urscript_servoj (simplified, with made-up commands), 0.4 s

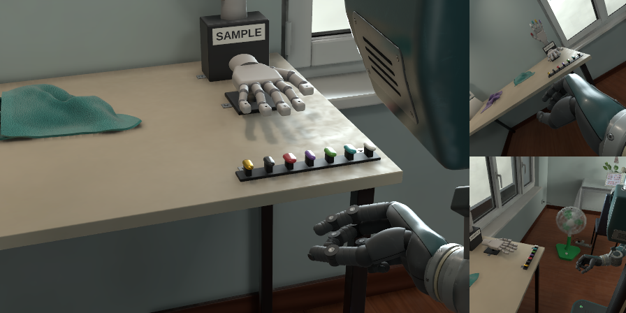R joints -33 31 -64 122 79 43 -12, 189 94 88, 43 86 -29, 90 -42 8, 16, tips 18 22 125, 21 60 125, 4 46 118, -9 33 67, -20 34 61. Torso joints 707. Base. Camera -444 301 534, 88 -15 -46, -17 -98 -2
servoj([-0.5700, 0.5473, -1.1091, 2.1304, 1.3822, 0.7449, -0.2166])
rq_move(213)
set_thumb([0.018, 0.022, 0.125])
set_index([0.021, 0.060, 0.125])
set_middle([0.004, 0.046, 0.118])
set_ring([-0.009, 0.033, 0.067])
set_little([-0.020, 0.034, 0.061])
set_torso([0.707])
set_base([0.000, 0.000, 0.0000])

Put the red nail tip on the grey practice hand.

servoj([-0.5773, 0.5485, -1.1063, 2.1504, 1.3940, 0.7402, -0.2400])
rq_move(212)
set_thumb([0.017, 0.022, 0.124])
set_index([0.021, 0.059, 0.125])
set_middle([0.005, 0.047, 0.118])
set_ring([-0.010, 0.033, 0.068])
set_little([-0.019, 0.034, 0.060])
set_torso([0.664])
